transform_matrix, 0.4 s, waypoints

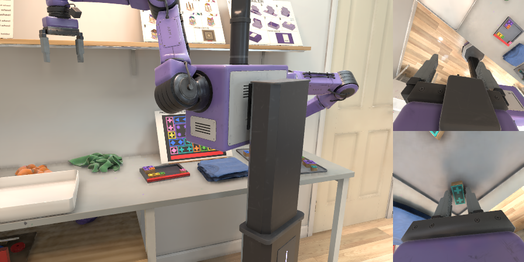R 150 -444 30, 0 0 -100, -93 -37 0, 34. L 442 408 539, 0 0 -100, 0 -100 0, 94. Base. Camera -539 753 526, 70 -67 -23, -69 -72 0
right matrix: 0.372 -0.928 0.002 0.150 -0.928 -0.372 0.002 -0.444 -0.001 -0.003 -1.000 0.030; gripper: 0.034
left matrix: 1.000 0.000 0.000 0.442 0.000 -1.000 0.000 0.408 0.000 0.000 -1.000 0.539; gripper: 0.094
base: 0.000 0.000 0.000

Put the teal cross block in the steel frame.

right matrix: 0.372 -0.928 0.003 0.149 -0.928 -0.372 0.002 -0.444 -0.001 -0.004 -1.000 0.030; gripper: 0.027
left matrix: 1.000 -0.001 0.000 0.442 -0.001 -1.000 0.000 0.408 0.000 0.000 -1.000 0.539
